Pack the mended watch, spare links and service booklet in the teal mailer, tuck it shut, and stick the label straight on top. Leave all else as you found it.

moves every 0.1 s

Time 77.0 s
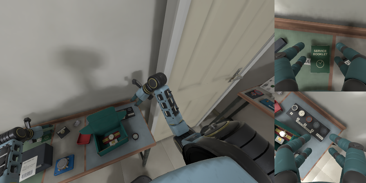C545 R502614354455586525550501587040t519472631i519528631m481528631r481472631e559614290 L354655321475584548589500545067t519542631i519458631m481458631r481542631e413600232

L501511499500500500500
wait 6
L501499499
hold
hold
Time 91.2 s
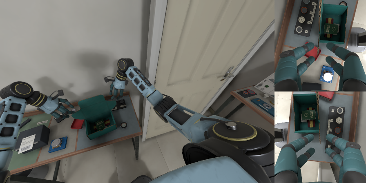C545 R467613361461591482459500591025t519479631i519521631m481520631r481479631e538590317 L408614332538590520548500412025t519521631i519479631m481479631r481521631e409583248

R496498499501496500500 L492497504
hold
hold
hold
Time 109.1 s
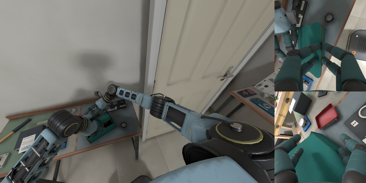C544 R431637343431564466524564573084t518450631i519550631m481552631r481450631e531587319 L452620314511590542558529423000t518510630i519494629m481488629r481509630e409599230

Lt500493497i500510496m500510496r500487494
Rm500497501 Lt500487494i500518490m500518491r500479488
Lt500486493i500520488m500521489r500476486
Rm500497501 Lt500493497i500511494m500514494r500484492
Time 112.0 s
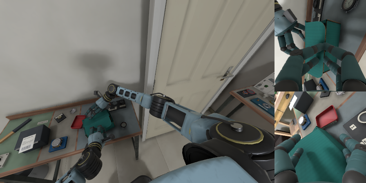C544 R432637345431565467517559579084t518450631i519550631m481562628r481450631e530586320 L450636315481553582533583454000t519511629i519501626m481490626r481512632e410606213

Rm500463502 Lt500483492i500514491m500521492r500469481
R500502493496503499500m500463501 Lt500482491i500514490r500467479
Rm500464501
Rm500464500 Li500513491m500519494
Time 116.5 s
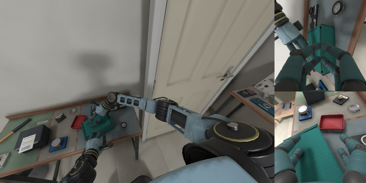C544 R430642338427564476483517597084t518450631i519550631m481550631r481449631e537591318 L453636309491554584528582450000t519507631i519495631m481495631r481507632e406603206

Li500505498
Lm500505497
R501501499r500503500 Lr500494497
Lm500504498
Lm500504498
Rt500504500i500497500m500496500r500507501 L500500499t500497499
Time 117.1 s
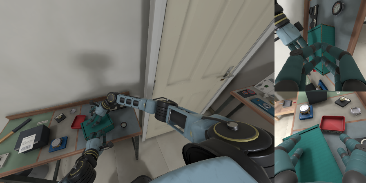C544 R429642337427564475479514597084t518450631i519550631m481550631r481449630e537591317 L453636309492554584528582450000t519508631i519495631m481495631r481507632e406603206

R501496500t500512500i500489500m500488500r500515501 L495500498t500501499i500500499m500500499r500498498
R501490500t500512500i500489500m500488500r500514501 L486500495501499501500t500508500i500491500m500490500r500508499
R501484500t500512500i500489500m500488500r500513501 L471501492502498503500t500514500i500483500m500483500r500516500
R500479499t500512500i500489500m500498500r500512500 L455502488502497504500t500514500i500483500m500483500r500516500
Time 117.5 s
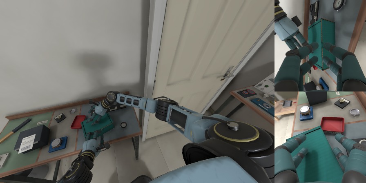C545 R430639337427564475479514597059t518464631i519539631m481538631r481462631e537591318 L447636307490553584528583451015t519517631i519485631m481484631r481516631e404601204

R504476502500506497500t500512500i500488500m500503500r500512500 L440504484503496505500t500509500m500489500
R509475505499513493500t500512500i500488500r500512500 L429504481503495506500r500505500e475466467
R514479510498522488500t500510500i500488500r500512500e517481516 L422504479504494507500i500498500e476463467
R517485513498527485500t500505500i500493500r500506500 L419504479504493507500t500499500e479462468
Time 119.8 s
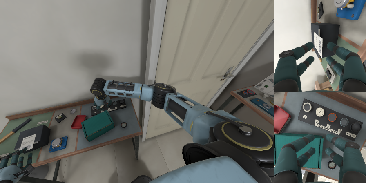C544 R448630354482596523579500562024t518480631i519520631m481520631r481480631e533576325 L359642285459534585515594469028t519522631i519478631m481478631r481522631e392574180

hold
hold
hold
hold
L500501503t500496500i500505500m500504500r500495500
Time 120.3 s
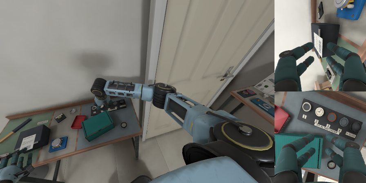C544 R448630354482596523579500562024t518480631i519520631m481520631r481480631e533576325 L359642285459534585515594469028t519522631i519478631m481478631r481522631e392574180

L498502507
R501499500 L496504511t500496500m500504500r500495500
L496505514t500496500i500505500m500504500r500495500
L495505514t500496500i500505500m500504500r500495500
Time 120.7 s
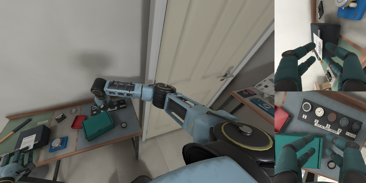C544 R448630354482596523579500562024t518480631i519520631m481520631r481480631e533576325 L358643288459534585515594469019t519518631i519482631m481481631r481518631e392577182

L496505512t500496500m500504500r500495500
Lt500496500i500505500m500504500r500495500
L499501504t500496500i500505500m500504500r500495500
Lt500496500i500505500m500504500r500495500
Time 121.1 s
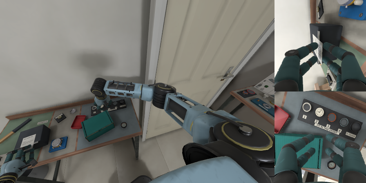C544 R448630354482596523579500562024t518480631i519520631m481520631r481480631e533576325 L357644291459534585515594469009t519513631i519488631m481486631r481512631e393580184

Lt500496500i500505500m500504500r500495500
Lt500496500i500505500m500504500r500495500
Lt500496500i500505500m500504500r500495500
Lt500496500i500501500m500499500
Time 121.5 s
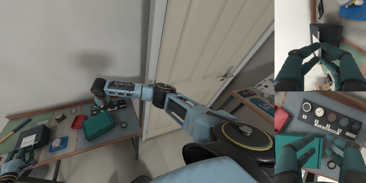C544 R448630354482596523579500562024t518480631i519520631m481520631r481480631e533576325 L356644292459534585515594469000t519508631i519493631m481490631r481507632e393581184

Lt500499499i500504498m500503499r500496498
Lt500495497i500510495m500509496r500490495
Lt500492495i500516492m500515493r500485492
Lt500491495i500517491m500515492r500484491
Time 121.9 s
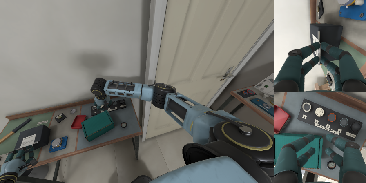C544 R448630354482596523579500562024t518480631i519520631m481520631r481480631e533576325 L356644292459534585515594469000t519507630i519493631m481492630r481505631e393581184

Lm500514493
L502498499
L502491499t500493497i500516492m500513494
L506483500
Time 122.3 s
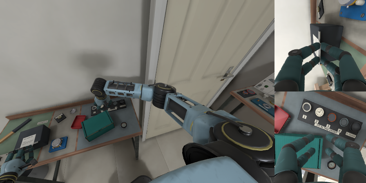C544 R448630354482596523579500562024t518480631i519520631m481520631r481480631e533576325 L356644292459534585515594469000t519506629i519494631m481493630r481505631e393580184

R502499499 L520476507499499500500
L537474514498499500500
L552477522497498499500r500486493
L561482527497498499500
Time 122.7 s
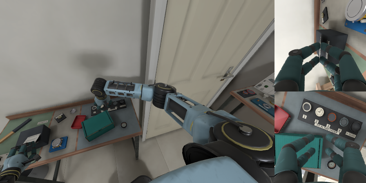C544 R448630355482596523579500562024t518480631i519520631m481520631r481480631e533576326 L365637296458535584516594468000t519506630i519494630m481492630r481504630e391577184

L565486529496497498500e500514522
L567487529496497498500e502520526
L567488529496497498500e505524531
L569489528497498498500
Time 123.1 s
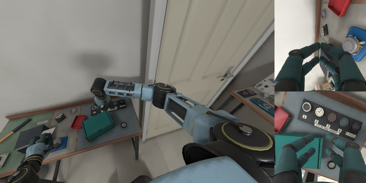C544 R448630354482596523579500562024t518480631i519520631m481520631r481480631e533576325 L385633304456540581519592465000t519506630i519494630m481492630r481504630e391582191

L569490528497498498500
L569492527497498498500
L570494527496498498500e524535546
L570497526496497498500e529534548
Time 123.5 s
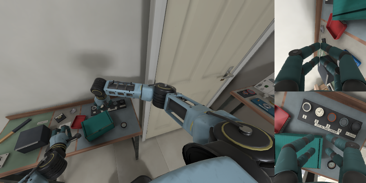C544 R448630354482596523579500562024t518480631i519520631m481520631r481480631e533576325 L406630313455543578522590462000t519506630i519494630m481492630r481504630e397593203

L570500525497497498500e534532550
L570502523497497498500e539529548
L569504521497498498500e542526546
L565504520497498498500e543521543
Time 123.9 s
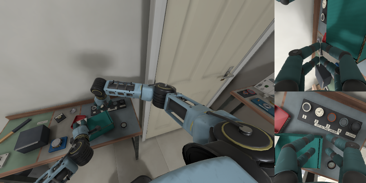C545 R448630354482596523579500562024t518480631i519520631m481520631r481480631e533576325 L427631321453547575525588460000t519506630i519494630m481492630r481504630e408602218

L554504516497498499500
L541502512
L525501506499499499500
hold
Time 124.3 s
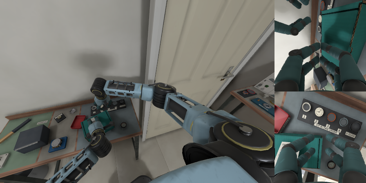C545 R448629354482596523579500562024t518480631i519520631m481520631r481480631e533575325 L441632325452549573526587458000t519506630i519494630m481492630r481504630e418606227

hold
hold
hold
hold
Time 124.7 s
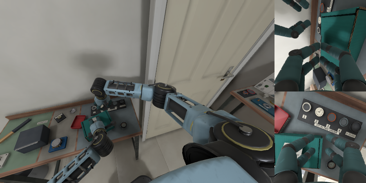C545 R448629354482596523579500562024t518480631i519520631m481520631r481480631e533575325 L443632326453550572527587458000t519506630i519494630m481492630r481504630e419607228

R493501495500501500500 L501503500
R484503489e482497495 L501507501
R469506480 L501511501
R458509473500501500500 L500513501
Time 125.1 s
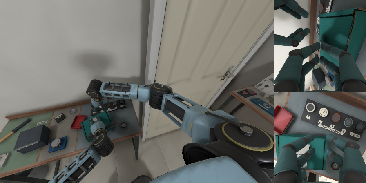C545 R442631351482596523579500561024t518480631i519520631m481520631r481480631e528575324 L443634326452550572527587458000t519506630i519494630m481492630r481504630e419607228

R458514470 L500513501
R465518472500501500500 L500512501
R480521478 L501508501
R492521485
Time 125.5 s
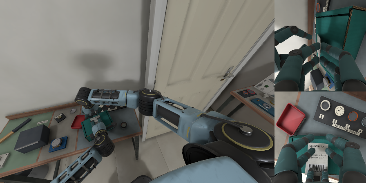C544 R432637343483596523580500560024t518480631i519520631m481520631r481480631e517576317 L443638327453550572527587458000t519506630i519494630m481492630r481504630e421608228

R500518492
R502515495
R502512497
R501509498
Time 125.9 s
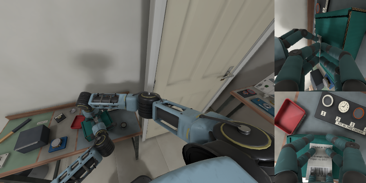C544 R432641342482596523580500560024t518480631i519520631m481520631r481481631e516579315 L443638327453550573527587458000t519506630i519494630m481492630r481504630e421608228

R501507499
hold
Rr500498501
Rm500500501r500497501
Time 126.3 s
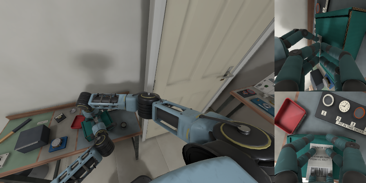C544 R431641342482596523580500560024t518480631i519520631m481520630r481482630e516579316 L443638327453550573527587458000t519506630i519494630m481493630r481504630e421608228

hold
hold
Rr500496502 Lt500506501i500497500m500497500r500503500
Lt500505500
hold
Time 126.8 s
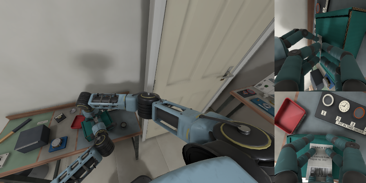C544 R431641342483596523580500560024t518480631i519520631m481520631r481481630e515579316 L443638327453550573527587458001t519509630i519493630m481491630r481506631e421608229

L500500500t500505500i500497500m500497500r500503500
Rr500496502 Lt500506501i500497500r500503500
Rm500501502r500495503 Lt500507501i500497500m500497499r500503500
Lt500509502i500496500r500504500
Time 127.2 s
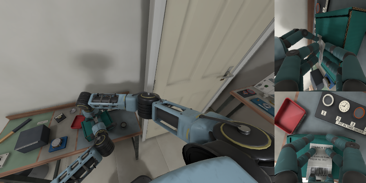C544 R431641342483596523580500560024t518480631i519520631m481520631r481481631e515579316 L443638327453550573527587458010t519516630i519489630m481488630r481510631e421608229

hold
Rr500494502
hold
Lt500496500i500495501m500496501r500500501
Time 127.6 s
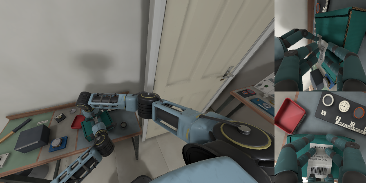C544 R431641342483596523580500560024t518480631i519520631m481519631r481481631e515579316 L443638327453550573527587458017t518521631i519487630m481487629r481513631e421608229

Rr500493502 Lt501493500
Rm500502501 Lt501493499i500495501m500496500r500499501
Lt501493498i500495500m500496500
R501507500r500493502 Li500496500m500496500
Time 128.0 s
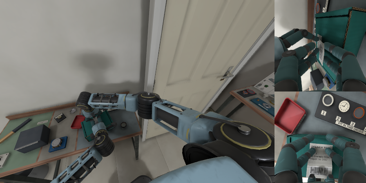C544 R431641342483596523580500560024t518480631i519520631m481519631r481481631e515579316 L443638327453550573527587458015t519513630i519481631m481482630r481512632e420608229

Lt500501499i500495500m500495500
Rr500492502 Lt499506501i500495501m500495501r500502500
L500501501t498508501i500495500m500495500
Rm500503500 Lt498509501i500495500m500495500r500503499
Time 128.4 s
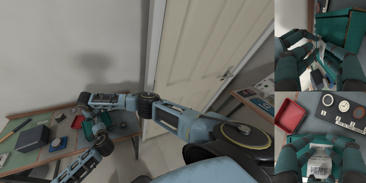C544 R431641342483596523580500560024t518480631i519520631m481519631r481481631e515579316 L443638328452550572527587458024t519517631i519477632m481478630r481513632e421608229

Lt498508501i500495500m500496500
Lt500505501i500495500m500495500
Rm500503501r500491502 L500500500t501500502r500499500
Lt503496501r500497500
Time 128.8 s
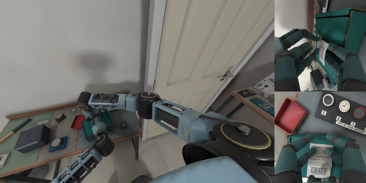C544 R431641342482596522580501560024t518480631i519520631m481520631r481481631e515579316 L443638328453550573527587458034t518522632i519471632m481472630r481515631e421608229

Rr500490502 Lt503496501
R501507500 L500499500500502500500t500499499i500506500m500509502r500500499
R501508500r500490503 L500498499500504500500m500509502r500501500
R501509500 L500497498500509500500m500505501
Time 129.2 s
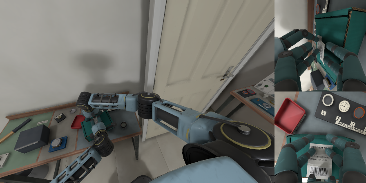C544 R431641342482596523580500560024t518480631i519520631m481519630r481481630e515579316 L443638328454550573527587458029t519519632i519474632m481477631r481514631e420608228

L501497497500513500500i500506499m500504499
Rm500504502r500490503 L501497496500517500500t500499500i500505500m500502500r500506500e475489487
L501497495500518500500m500502500r500506500
L502498494500516500500i500502500r500506500
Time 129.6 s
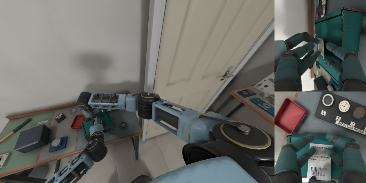C544 R431641342482596522580500560024t518480631i519520631m481519630r481481630e515579316 L443637327468550580518587454022t518519631i519480631m481480631r481519632e413605225

Rr500489503 L503499493r500504500
Rm500505502 L505499492r500502499
L506499491r500500499
Rr500491503 L507500490
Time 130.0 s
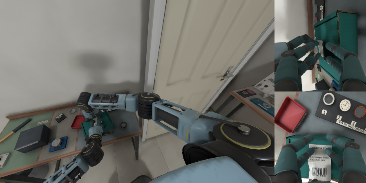C544 R431641342483596522580501561024t518480631i519520631m481519630r481477631e515579316 L445637325473549583515587453022t518519631i519481631m481481631r481522632e410604222

Rm500506503 L507500489r500498499
Rr500494503 L508500487
Rm500507503r500495503 L508500488500497500500r500498500
Rr500496503 L506500491500496500500
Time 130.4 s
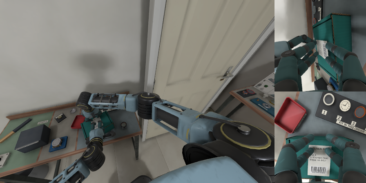C544 R431641342482596522580501560024t518480631i519520631m481518631r481477632e515579316 L447637321472550582516587453022t518519631i519481631m481481631r481520631e410604220

Rm500508502
Rr500496502 L502500498
Rr500497502
hold
Rm500508502r500497502
Rr500498501
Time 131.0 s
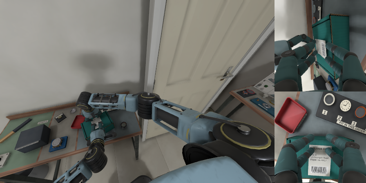C544 R431641342482596522580501561024t518480631i519520631m481519631r481478632e515579316 L448637320470550582517587453022t518519631i519481631m481481631r481519631e412606220

hold
Rr500499501 L500501502
Rm500508501 L500502503
hold
Rr500500501 L501501502
hold
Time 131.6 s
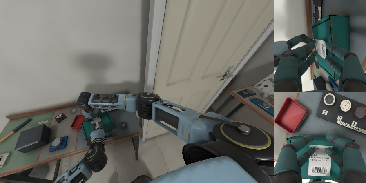C544 R431641342482596522580501560024t518480631i519520631m481520631r481479631e515579316 L448637320470550582517587453022t518519631i519481631m481481631r481519631e412606220

Rr500500501
Rm500507502
hold
Rr500501501 L501501500t500505500i500495500m500495500r500505500
L505501495
L509503488500499500500
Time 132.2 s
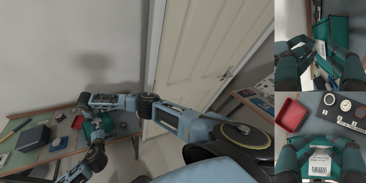C544 R431641342482596522580501560024t518480631i519520631m481521631r481479631e515579316 L448637319470550582517587453030t518523632i519477631m481477631r481523631e412606220

L512511483500495500500e510507496
Rr500502501 L513521481499490500500e518512498
Rm500506503 L512531484499485500500
L509535488500482500500
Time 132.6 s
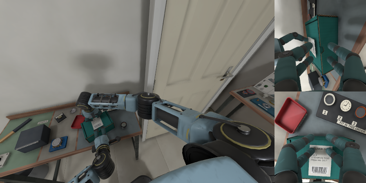C544 R431641342482596522580501560024t518480631i519520631m481521631r481479632e515579316 L452644314462550578522587455032t518524631i519476631m481476631r481524631e417609219

Rr500502500 L505535494500483500500
L501530499500486500500
R503507503r500503500 L497521504500491500500
R503505502r500504500 L495513507
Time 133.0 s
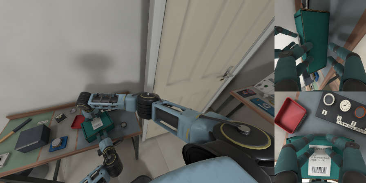C544 R431641342482596522580501560024t518480631i519520631m481520631r481478632e515579316 L452652313451550572528587459032t518524631i519476631m481476631r481524631e425613220

R506505498m500507502 L496506507
R509505493 L497503504499499500500
R513505487r500504500e515505507
R515505482r500502499e517505508 L500500501
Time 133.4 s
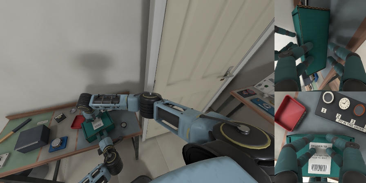C544 R433641339483596523580500560024t518480631i519520631m481522632r481482631e518579316 L451653314450550571529587459031t518524631i519476631m481476631r481524631e427613220

R516505480 L500500501500500500500
R516506479m500504501
R516506479r500498500
R516507479m500502501r500498500
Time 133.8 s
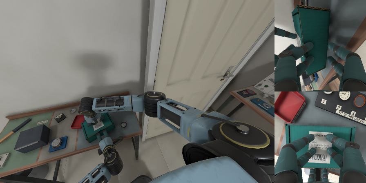C544 R438641333483596524580499561024t518480631i519520631m481523632r481482631e523581319 L451653314450550571529587459030t518524631i519477631m481477631r481524631e427613220

R515506480m500501501r500498500
R514506482 Li500498501m500498500
R510506487m500500501
R507506492m500500501
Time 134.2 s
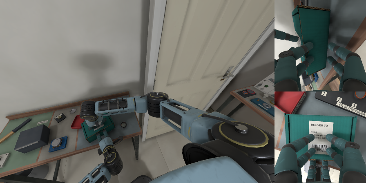C544 R441641329483596524580499561024t518480631i519520631m481522631r481481631e526582320 L451653314450550571529587459030t518524631i519477631m481476631r481524631e427613220

Rm500499501 Li500497501
Rr500499501
hold
Rm500499501 Lm500498501
R501505499t500494500i500506500m500506501r500492501 L500499499t500505500i500491501m500492501r500505500
R501499499t500489500i500511500m500512500r500485500 L503496494t500507500i500488500m500490501r500506500
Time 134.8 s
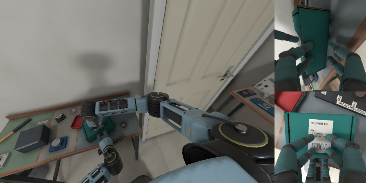C544 R441641328483596523580499561026t518479631i519521631m481521631r481481631e527583320 L451653314450550571529587459032t518525632i519477631m481476631r481525631e426613220

R501492499i500510500m500514500r500483500 L503490487i500487500m500489501
R501484499m500514500r500484500 L494479478i500488500m500490500e483495486
R502476501m500505500r500493500 L480470469i500497500m500497500e470490477
R511468506m500499500r500501500 L466464464i500503500m500502500r500501500e460484470
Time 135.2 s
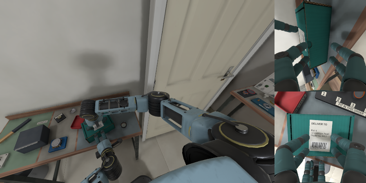C545 R442637328483596523580500560045t518469631i519530631m481534631r481465631e528582320 L450649308450550571529586459050t518531631i519464631m481465632r481530631e423612216

R521463512m500497500r500504500 L459462464i500505500m500504500e457480466
R530461520m500497500r500505500 L462467470
R536463524r500503500e534483518 L470473478
R534469523 L482483487
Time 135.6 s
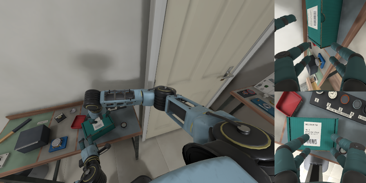C544 R449626333482596523580500560045t518469631i519531631m481532631r481469631e536578325 L438638298451550571529586459046t518531631i519469631m481469632r481530631e411606206

R528476518 L491491493
R518486511
hold
hold
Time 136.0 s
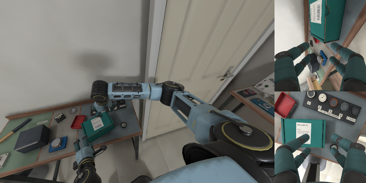C544 R456620338482596523580500560045t518469631i519531631m481531631r481469631e542574328 L435636297450550571529587459045t518531631i519469631m481469632r481530631e408605204

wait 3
R501499499
hold
R500499499 L501499498
hold
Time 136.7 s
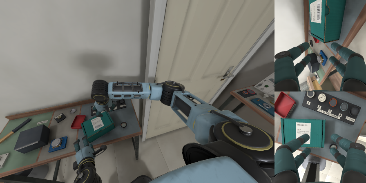C544 R456620338483596523580500560045t518469631i519531631m481531631r481469631e542574328 L436636296450550571529587459045t518531631i519469631m481469632r481530631e409605204

hold
L501499498
hold
hold
